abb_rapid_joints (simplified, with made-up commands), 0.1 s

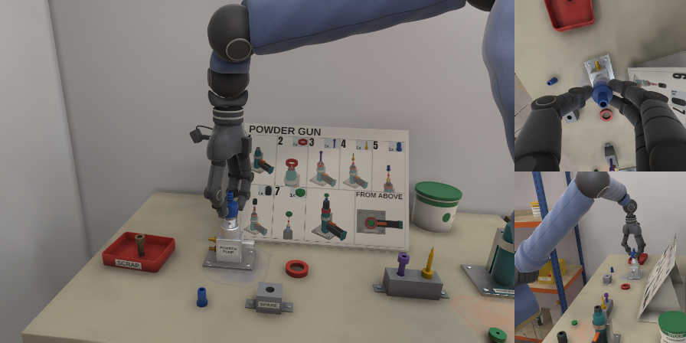R joints -13 133 15 113 -68 36 -139, 613 -514 140, 0 0 -100, 1 -100 0, 24, tips 0 -23 176, 15 23 178, -15 25 178. Torso joints 458. Base. Camera 261 76 468, 41 -84 -35, -90 -44 3
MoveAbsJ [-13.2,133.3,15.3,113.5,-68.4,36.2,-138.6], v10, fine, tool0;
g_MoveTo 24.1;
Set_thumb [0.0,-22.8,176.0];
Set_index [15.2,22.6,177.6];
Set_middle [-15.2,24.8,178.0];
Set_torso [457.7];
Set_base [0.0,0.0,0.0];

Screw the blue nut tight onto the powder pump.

MoveAbsJ [-13.4,133.0,15.2,113.9,-68.0,35.5,-138.2], v50, fine, tool0;
g_MoveTo 9.1;
Set_thumb [0.0,5.0,163.1];
Set_index [15.2,1.5,169.4];
Set_middle [-15.2,0.1,169.1];
